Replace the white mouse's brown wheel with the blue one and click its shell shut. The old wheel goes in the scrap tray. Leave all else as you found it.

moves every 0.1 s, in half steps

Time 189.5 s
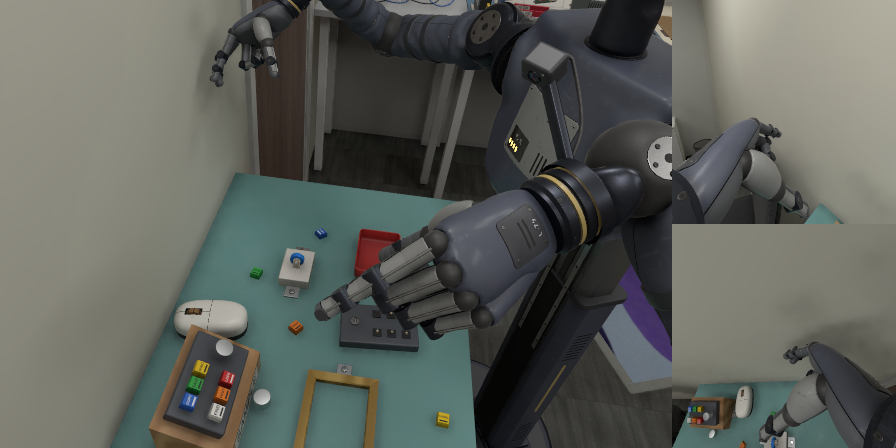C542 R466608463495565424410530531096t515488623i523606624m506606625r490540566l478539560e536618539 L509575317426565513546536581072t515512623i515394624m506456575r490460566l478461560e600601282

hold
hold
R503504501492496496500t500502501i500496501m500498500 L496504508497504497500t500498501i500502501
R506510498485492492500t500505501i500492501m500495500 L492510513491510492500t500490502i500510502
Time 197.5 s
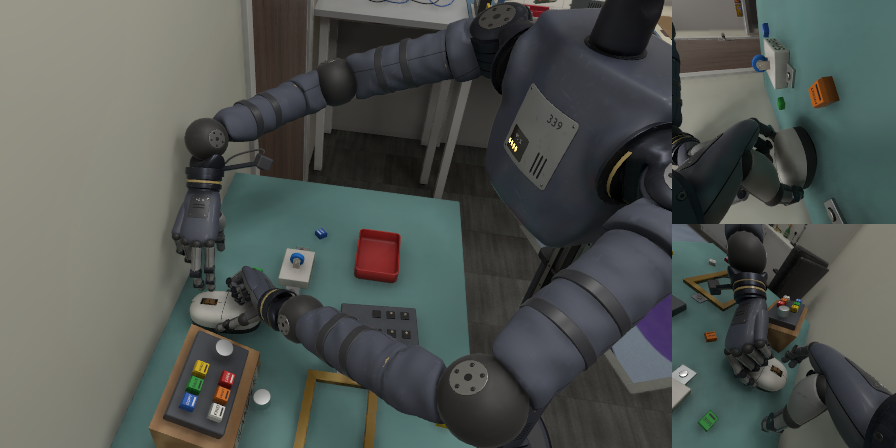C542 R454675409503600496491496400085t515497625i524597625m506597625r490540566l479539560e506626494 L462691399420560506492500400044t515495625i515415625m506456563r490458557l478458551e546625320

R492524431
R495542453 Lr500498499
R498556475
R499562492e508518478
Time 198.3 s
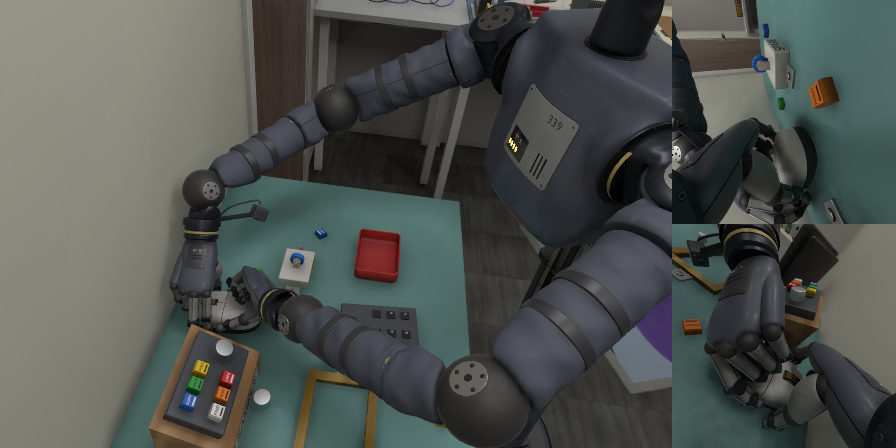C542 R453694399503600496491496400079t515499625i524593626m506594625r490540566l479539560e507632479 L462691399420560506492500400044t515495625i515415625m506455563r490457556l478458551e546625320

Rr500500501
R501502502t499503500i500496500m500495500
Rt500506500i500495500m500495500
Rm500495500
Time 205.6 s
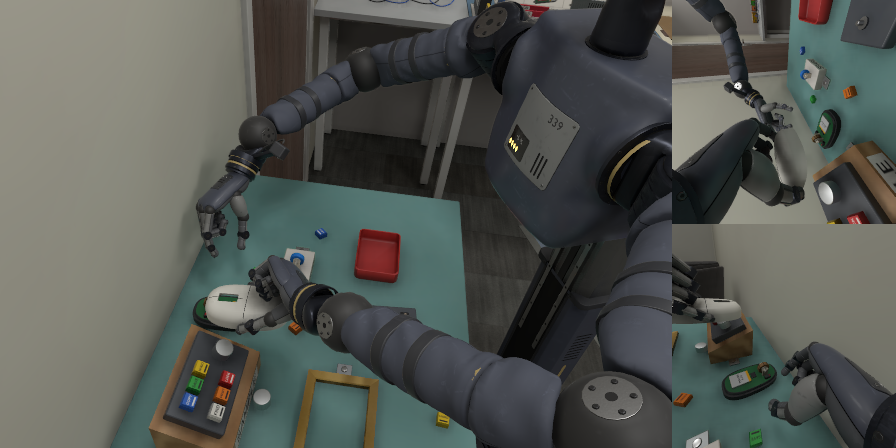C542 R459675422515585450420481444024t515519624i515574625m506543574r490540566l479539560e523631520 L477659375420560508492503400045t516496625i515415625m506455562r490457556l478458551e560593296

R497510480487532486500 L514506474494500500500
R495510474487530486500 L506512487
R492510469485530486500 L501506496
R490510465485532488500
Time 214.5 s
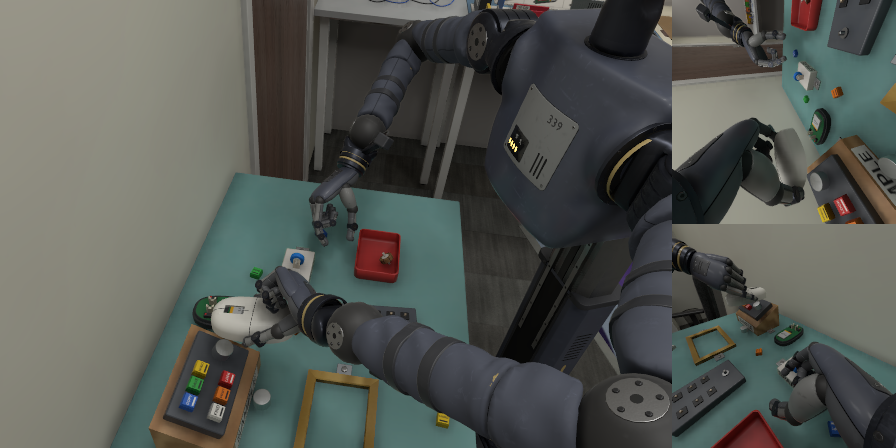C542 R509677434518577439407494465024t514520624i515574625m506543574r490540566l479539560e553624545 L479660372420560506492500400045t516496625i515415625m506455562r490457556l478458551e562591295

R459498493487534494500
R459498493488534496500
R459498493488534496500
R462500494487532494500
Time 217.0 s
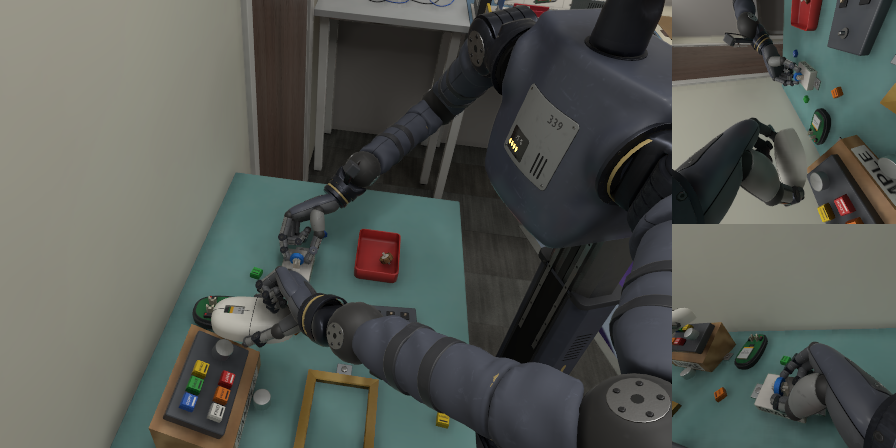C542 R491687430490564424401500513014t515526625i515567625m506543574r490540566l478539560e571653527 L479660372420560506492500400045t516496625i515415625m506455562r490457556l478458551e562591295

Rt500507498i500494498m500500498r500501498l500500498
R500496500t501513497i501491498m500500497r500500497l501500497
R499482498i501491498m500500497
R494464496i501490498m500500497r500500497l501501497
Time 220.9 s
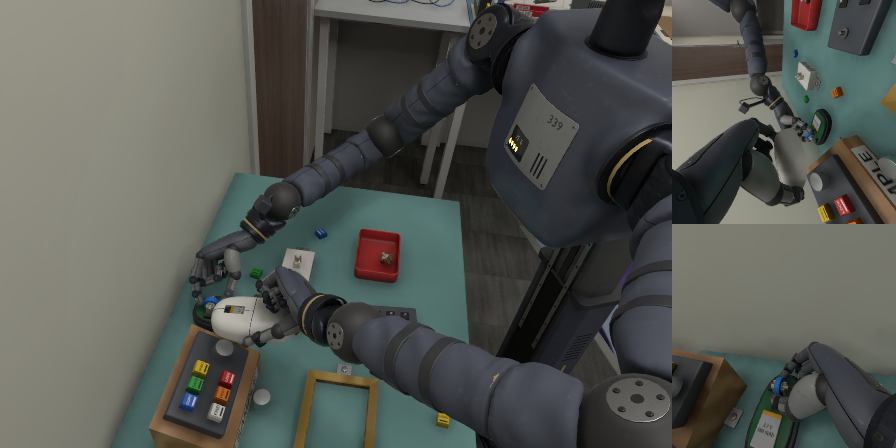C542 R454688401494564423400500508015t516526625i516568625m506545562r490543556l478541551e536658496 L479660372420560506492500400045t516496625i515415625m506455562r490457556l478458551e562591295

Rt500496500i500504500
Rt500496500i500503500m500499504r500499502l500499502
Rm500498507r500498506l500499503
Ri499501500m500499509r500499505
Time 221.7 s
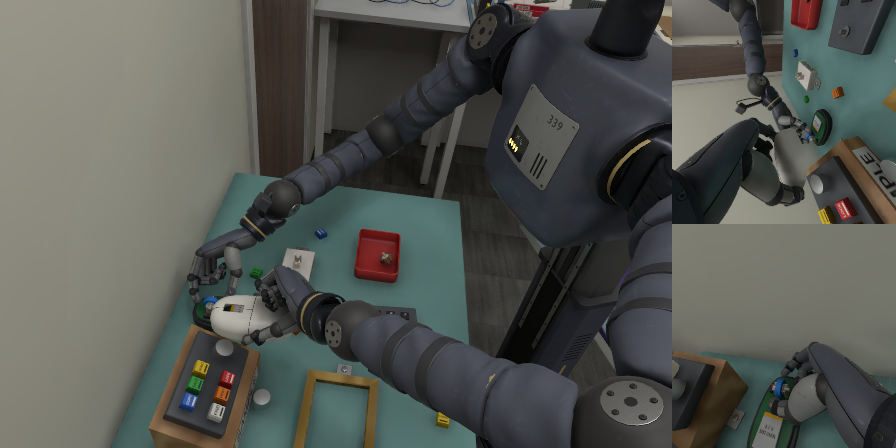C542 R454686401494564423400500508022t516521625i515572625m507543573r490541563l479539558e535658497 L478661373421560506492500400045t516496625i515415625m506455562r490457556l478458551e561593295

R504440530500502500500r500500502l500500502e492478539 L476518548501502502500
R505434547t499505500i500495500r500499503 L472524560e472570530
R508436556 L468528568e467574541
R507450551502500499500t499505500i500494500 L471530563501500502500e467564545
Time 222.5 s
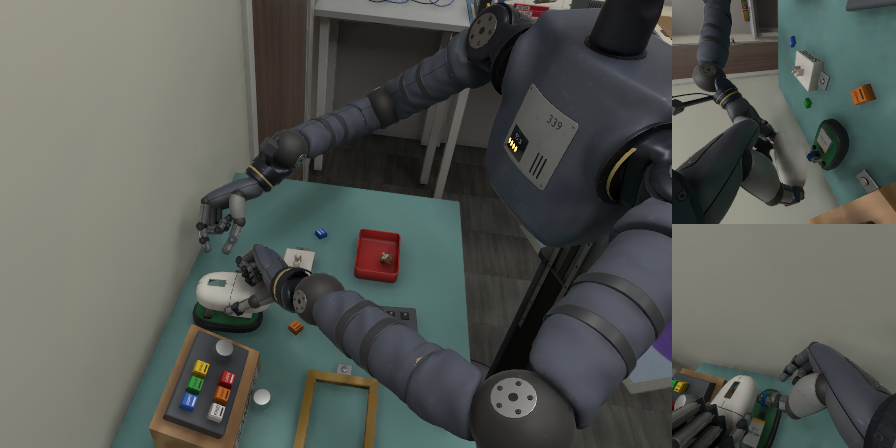C542 R456668416493564424400500509007t515530625i515562626m507543574r490540566l479539560e535649512 L467672394420559507491501400045t516496625i514415625m506455562r490457556l478458551e550615309

Rt500505500i501494500 L499508503
Rt500505500i501494500
Rt500505500i501494500
Rt500505500i501494500
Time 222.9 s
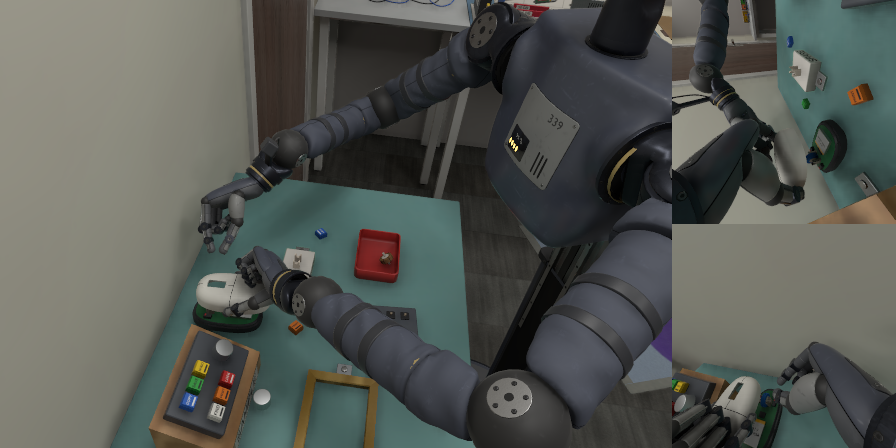C542 R456668416493564424400500509000t515536625i516555626m507543574r490540566l479539560e535649512 L467674395419559508490501400045t516496625i514415625m506455562r490457556l478458551e550615310

Rt500505500
Rt500505500i500497499
Rt500503499i500496499
Rt500505498m500500499r500500499l500500499
Rm500500498r500500498l500500498
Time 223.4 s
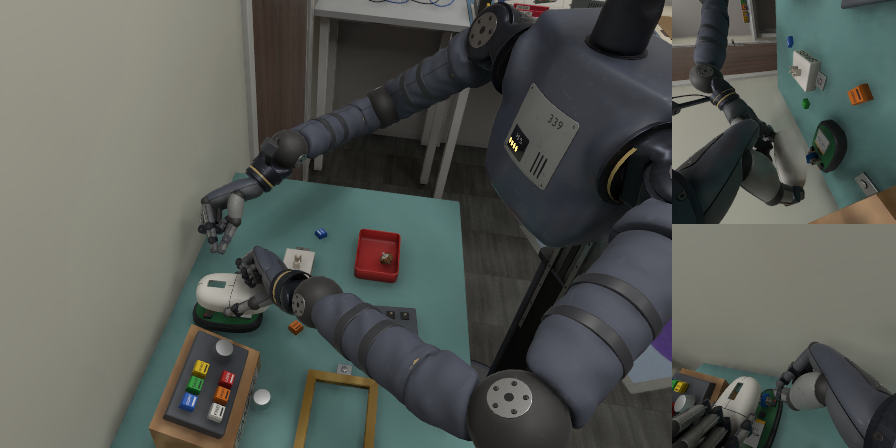C542 R456668416493564424400500509000t515539625i517551625m507543574r490540566l479539559e535649512 L467673395419559508490501400045t516496625i514415625m506455562r490457556l478458551e550615310

Rt501507498i501495498m500500497r500500497l500500497
Rm500500497r500500497 L494508506
Rm500500497l500501498 L486518515497500499500
Rr500501498l500501498 L480530522t499484500i502515499
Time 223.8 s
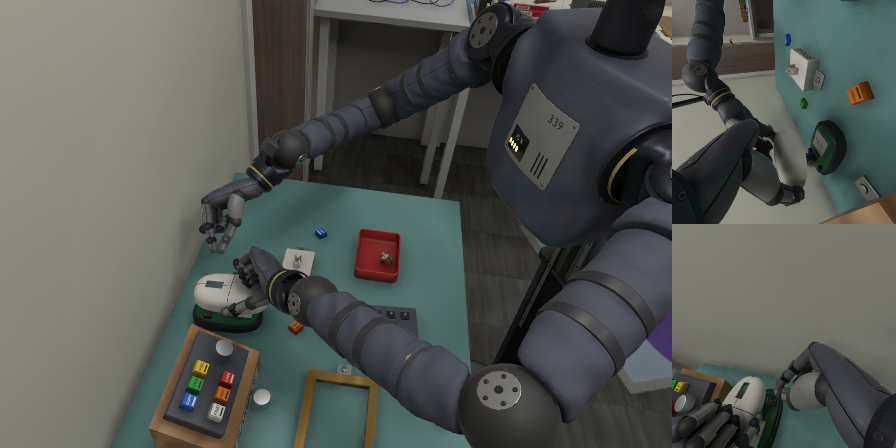C542 R456668416493564424400500509000t515540624i517551625m507543570r490540562l478540556e535649512 L465676397420559508490500400045t516496625i514415625m506455562r490457556l478458551e548616312

Rt501505499i501495499m500500498 L478536522496500499500
L484540516
Rr500501499 L494540508
Rt501504498i501495498 L499536503
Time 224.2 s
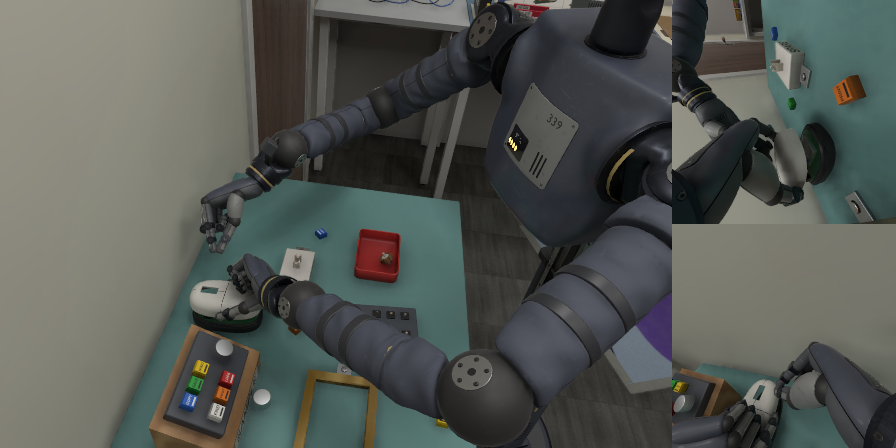C542 R455668416493564424400500509000t515541625i517552626m507543568r490541561l478540555e535649512 L462685400420560507490498400045t515496625i515415625m506455562r490457556l478458551e545620318

Rt500504498 L500530500
L499524498
Ri500496499 L500520500
L500514500
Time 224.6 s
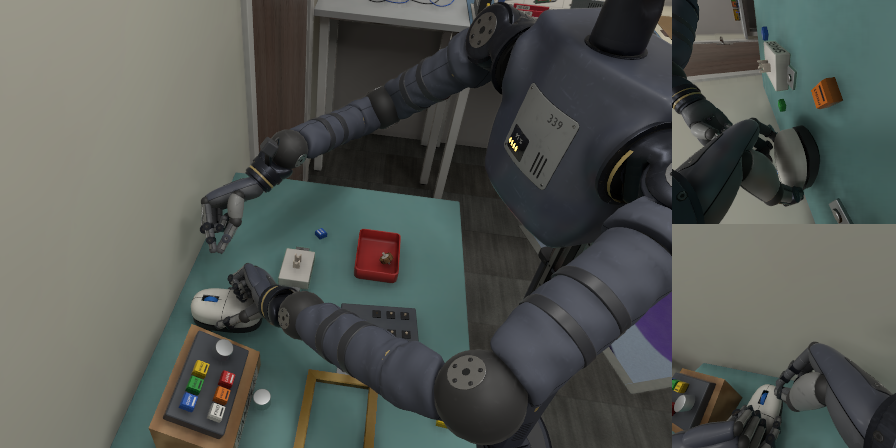C542 R455668416493564424400500509000t515540624i517552626m507543568r490542561l478540555e535649512 L462690400420559507490498400045t515496625i515415625m506455562r490457556l478458551e545623320

L503508501
L502506499
Rt501504499 Lt502484500
Ri501497499
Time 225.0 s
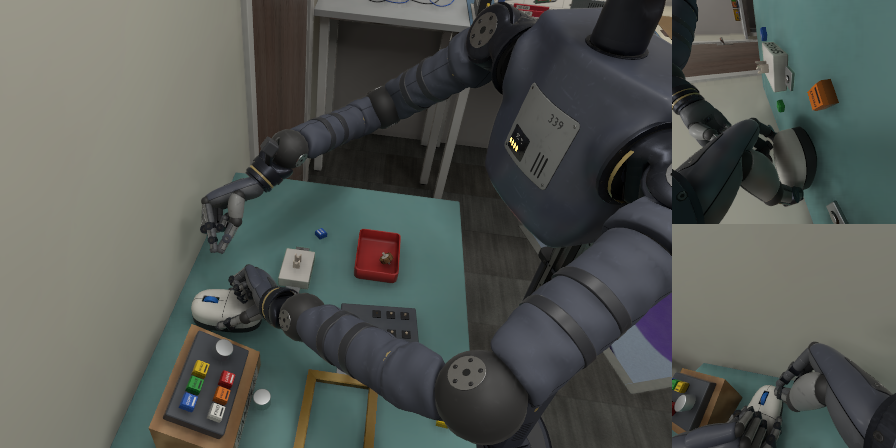C542 R456668416493564424400500509000t515540624i517551626m507543568r490542561l478540555e535649512 L462691400420559507490498400045t514496625i514415625m506455562r490457556l478458551e545623321

L500502500
R500500500t501504498 L500500500500500500500
Rt500503499i500499500
Rm500500501r500499501l501500501
Rt500504498i500498499
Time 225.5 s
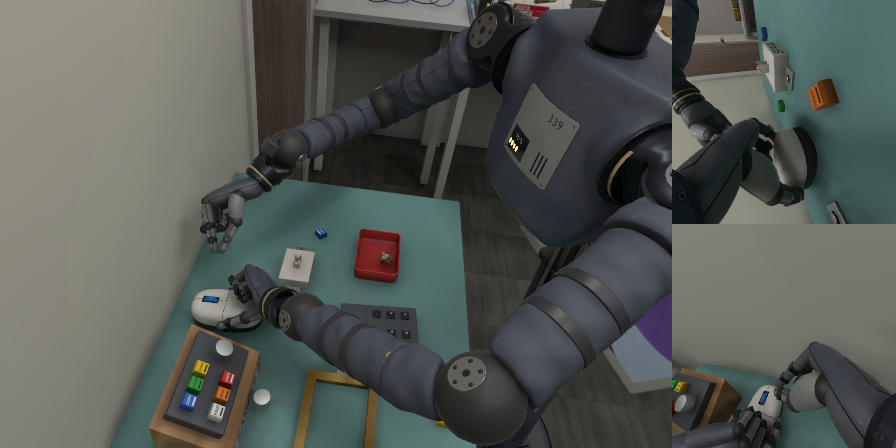C542 R456668416493564424400500509000t515539624i517551626m507543569r490541561l479540556e535649512 L462691400420559507490499400045t515496625i514415625m506455562r490457556l478458551e545624321

Rl501500500 L500500500
Rm500500499r499500499l500500499
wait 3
Lt500492500i501507500
Lt499500500i500501500
Lt500502500i500499500
Lt500502500i500498500
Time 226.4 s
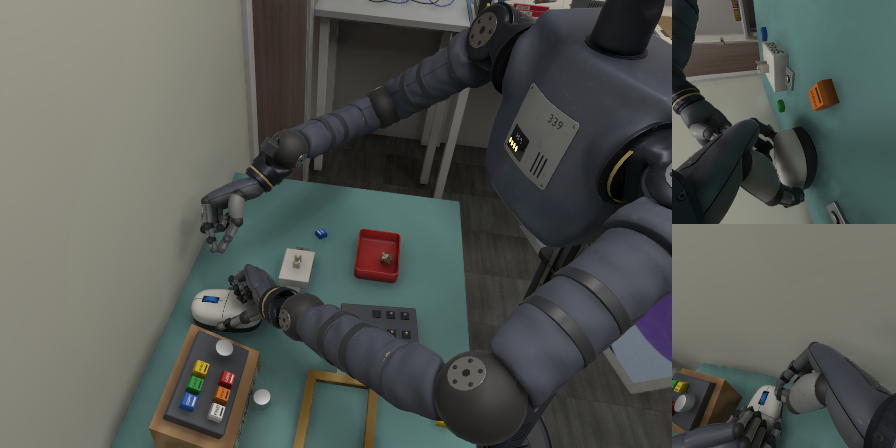C542 R456668416493564424400500509000t514540623i517551625m507543568r490541561l478540555e535649512 L462691400420559507490499400048t515498625i514414625m506455562r490457556l478458551e545623321

hold
hold
L500484500t500507500i500490500m500501503r500502502l500501502
L502460499t500506500m500501506r500501504l500501503
R504504494i501498499 L506438487t500503500i501493500r500502507l501502506
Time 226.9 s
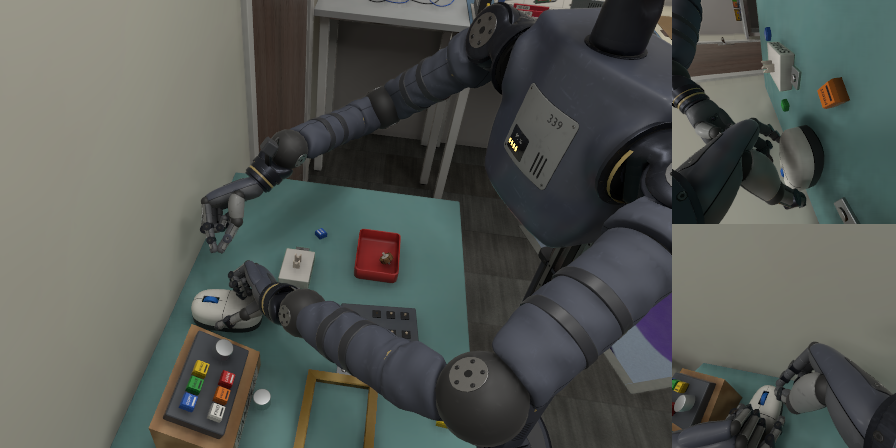C542 R456668416493564424400500509000t514540623i517551625m507543568r490541561l478540555e535649512 L462687400420559507490499400058t515504625i514405625m506456565r490458558l478459552e545622319

R509512482 L518428466i501498500m500500506l500501504
R514522466 L528426446m500500506r500500504
R519532449i500497499 L535430433501500497500m500500505r500500502l500500502
R521538444 L537432428m500500503r500500502
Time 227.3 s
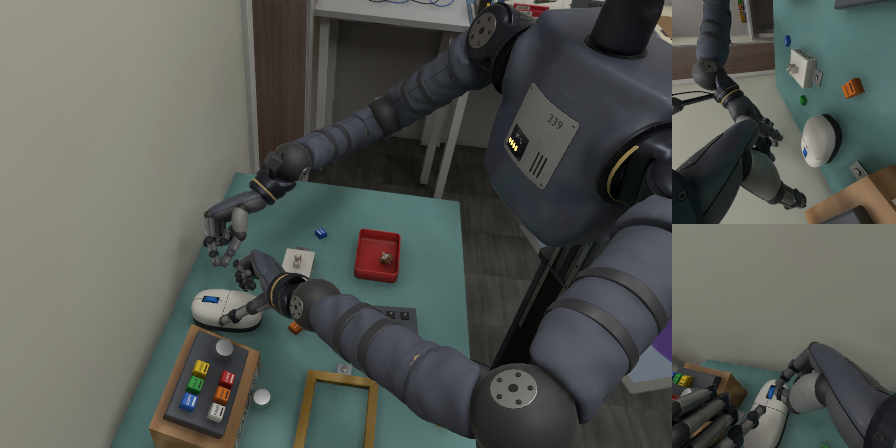C542 R458673409493564424400500509000t515540623i518552625m507543568r490541561l478540555e536654506 L468671389420559507490499400058t515503625i515403625m506457573r490459563l478460557e550608307

R521542449 L538436430501498497500
R517540463 L531446443r500500502l501500501
R509538478 L522462459502500499500r500501501
R503534491 L513478477r500501501
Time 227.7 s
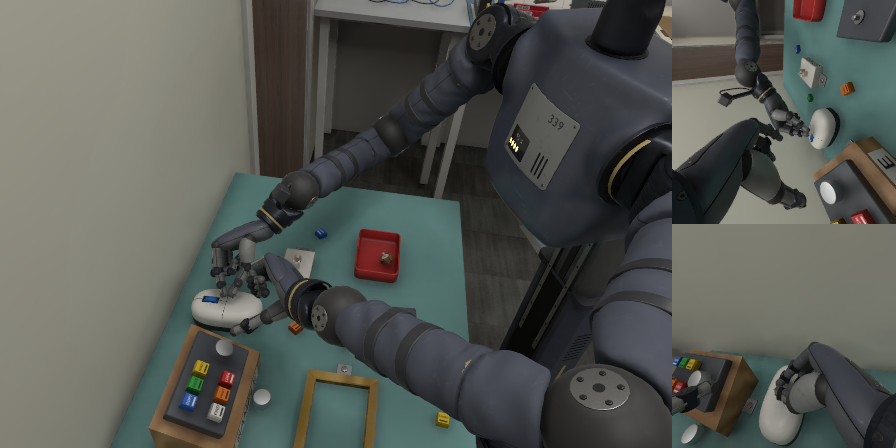C542 R462682400493564424400500509000t515540623i517551625m507543568r490541561l478540555e540659498 L475659377420560507491500400058t515503625i515403625m506457574r490459566l479460558e558592298

R499526498 L503492491l500501501
R500520500
R501526502t499507498i501493498
R501534502t499511497i502489496m500501498r500501498l500500498
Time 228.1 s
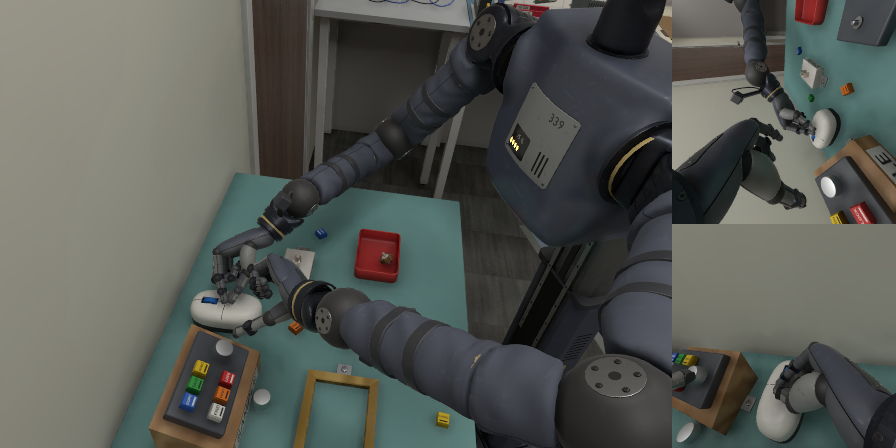C542 R462684400493563423400499509000t517540623i518551625m507543568r490541561l478540555e541660497 L476658376420560507491500400058t515503625i515403625m506457574r490460566l478461559e558590298

R501540502m500500497
R500546500i501489496m500500497r500501497l500501498
R500550500m500500497l501501498e503504497
R500550500t496511497i499488495m500501498r500501498
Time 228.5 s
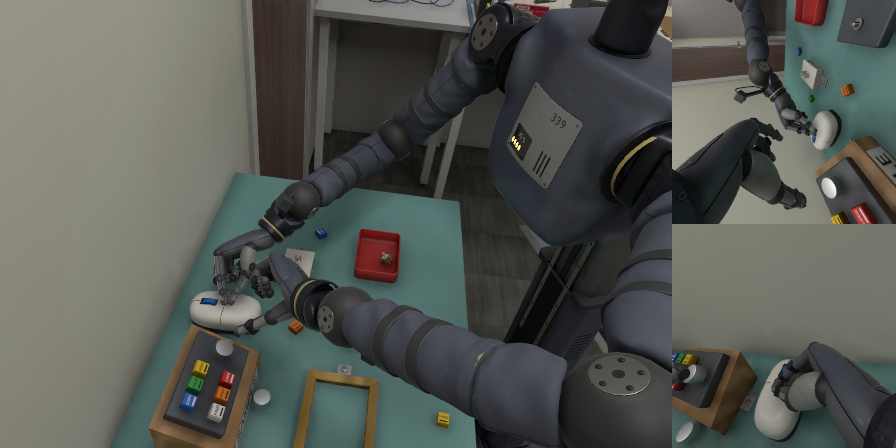C542 R462685400492562422400498509000t521542623i521551626m507544565r490542558l478541552e541660497 L476658376420560507491500400058t515503625i515403625m506457574r490460566l478461559e558590298

Ri499489495
Ri498488495m500501499r500501499l500501499
hold
hold
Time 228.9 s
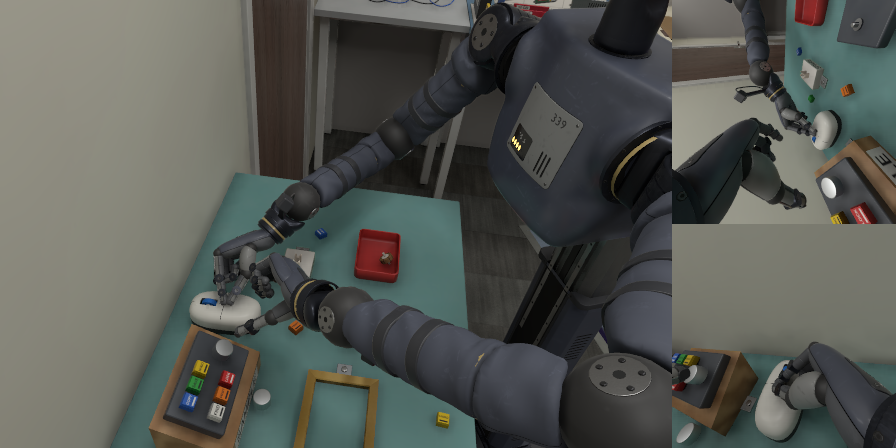C542 R462685400491561421400497509000t520542624i519552626m507545563r490543556l478542551e541660497 L476658376420560507491500400058t515503625i515403625m506457574r490460566l478461559e558590298

Ri500487495
Rt497511496
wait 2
L489504498
L486506496
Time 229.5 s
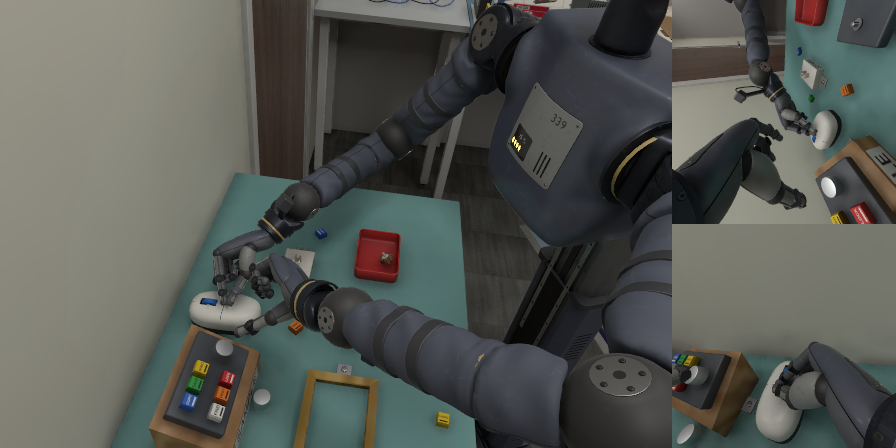C542 R461685400491561421400497509000t519542624i518551626m507545563r490543556l478542551e541660497 L476658376420560507491500400058t515503625i515403625m506457574r490460566l478461559e558590298

L487506498
hold
hold
R501530504
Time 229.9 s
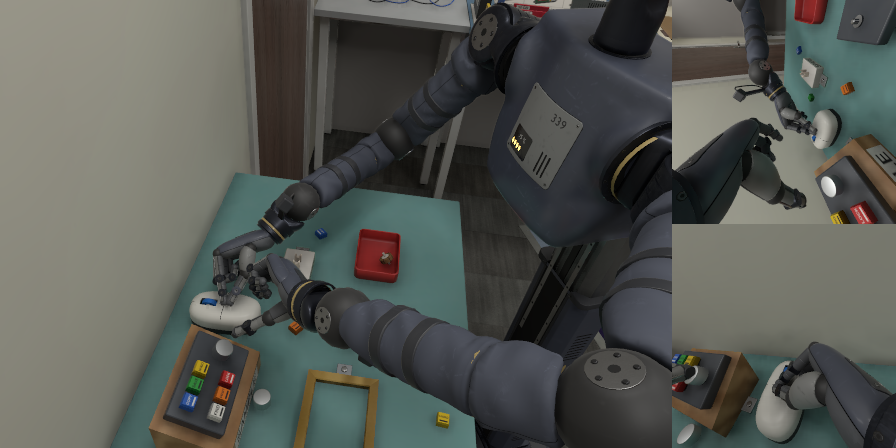C542 R461685400491561421400497509000t519542624i518551626m507545563r490543556l478542551e541660497 L475658376420560507491500400058t515503625i515403625m506457574r490460566l478461559e557589298

R502506506
R501476504t497501499i500498499m500499502r500499502l500499501
R498448507t497482501i498518501m500499506r500497504l501498505
R491434524t499475501i498532501m500499510r500498508
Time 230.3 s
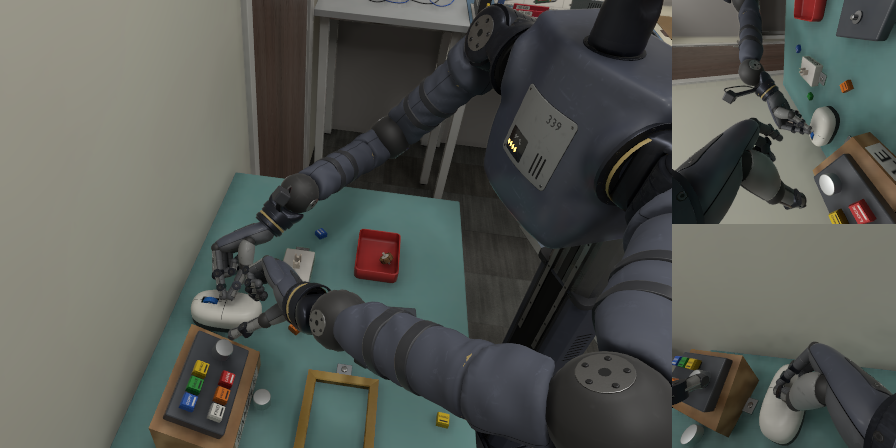C542 R461679400493564424400500509000t516538624i517554626m507544565r490541558l478541553e539659499 L474659375420560507491500400058t515503625i515403625m506457574r490460566l478461559e557589298

R486444547t499471500i498529499m500499509r500499507l500499503
R478460560i499518498m500499504l500500502e483462554
R474472560i500506499m500500502r500500502e486462553
R480482547r500500501l500500502
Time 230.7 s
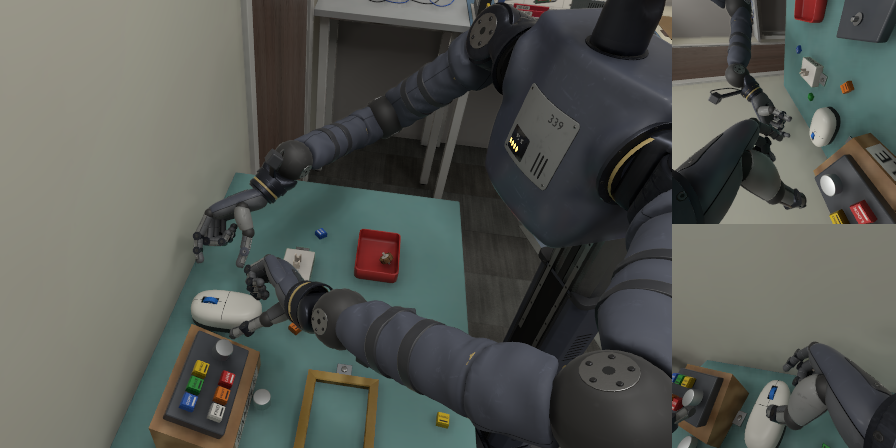C542 R457670412493564424400500509038t515511624i515584625m507543573r490540565l478540557e535652509 L474658375420560507491500400058t515503625i515403625m506457574r490460566l478461559e557589298

R487488532r500500501
R496494514
Rl500500501
R500502500
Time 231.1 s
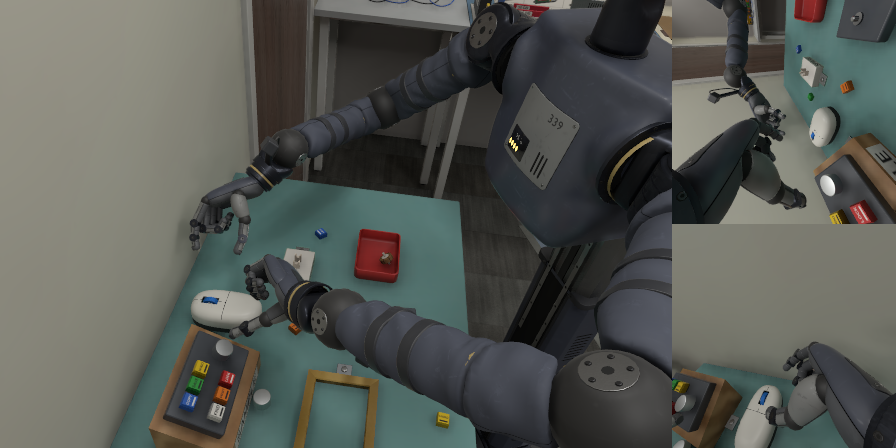C542 R456668416493564424400500509040t515509624i515584626m507543574r490540566l478540558e535649512 L474658375420560507491500400058t515503625i515403625m506457574r490460566l478461559e557589298

hold
Rl501499501
hold
hold
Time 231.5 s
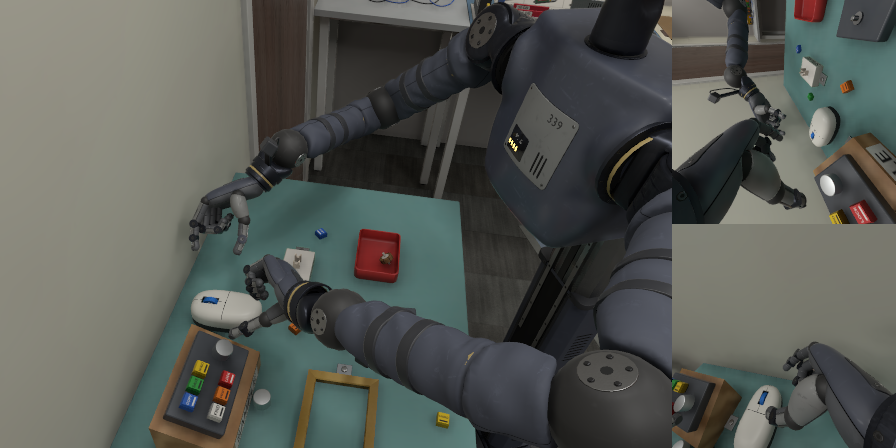C542 R455668416493564424400500509040t515509624i515584626m507543574r490540566l479539559e535649512 L474658375420560507491500400058t515503625i515403625m506457574r490460566l478461559e557589298

hold
hold
hold
hold
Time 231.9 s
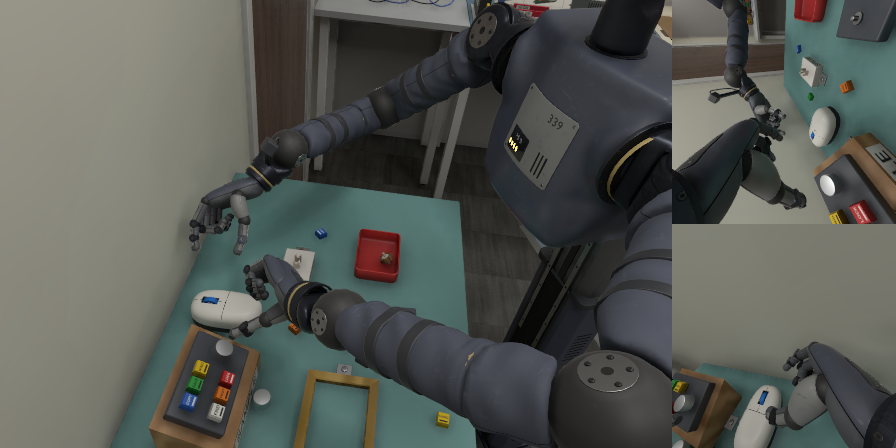C542 R455668416493564424400500509040t515509624i515584626m507543574r490540566l479539559e535649512 L474658375420560507491500400058t515503625i515403625m506457574r490460566l478461559e557589298

hold
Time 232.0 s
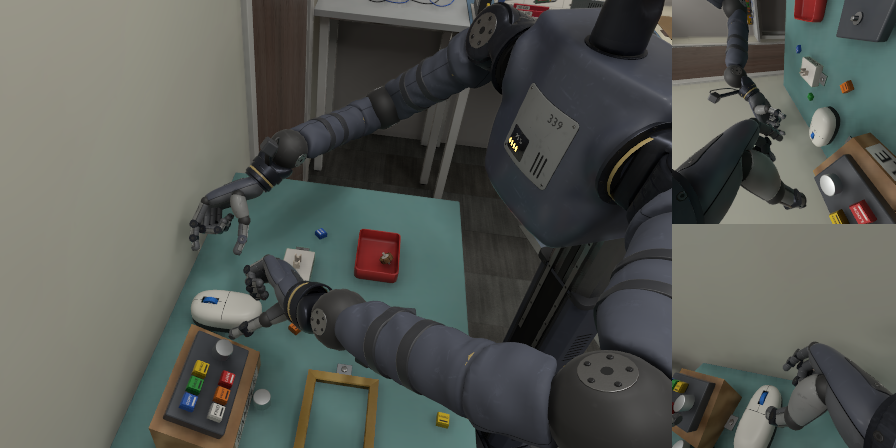C542 R455668416493564424400500509040t515509624i515584626m507543574r490540566l479539559e535649512 L474658375420560507491500400058t515503625i515403625m506457574r490460566l478461559e557589298

hold
hold
hold
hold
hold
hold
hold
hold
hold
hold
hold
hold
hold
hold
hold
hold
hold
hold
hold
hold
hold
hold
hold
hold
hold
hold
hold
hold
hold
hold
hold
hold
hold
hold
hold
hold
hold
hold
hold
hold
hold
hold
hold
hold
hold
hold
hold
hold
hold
L500500500
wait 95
done
